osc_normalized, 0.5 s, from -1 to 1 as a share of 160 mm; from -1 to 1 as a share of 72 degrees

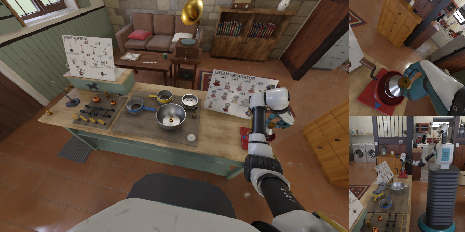R 517 -456 194, -1 1 -100, -2 -100 -1, 28, tips 15 25 124, 24 68 125, 6 67 125, -10 43 56, -22 42 51. Base. Camera 73 9 733, 61 11 -79, 17 -99 0

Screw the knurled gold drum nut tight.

[-0.002, 0.003, 0.002, 0.001, -0.006, 0.785, 0.20, 0.002, -0.026, 0.000, 0.001, 0.029, 0.000, 0.006, 0.042, 0.000, 0.001, -0.017, 0.047, 0.003, -0.014, 0.034, 0.000, 0.000, 0.000]
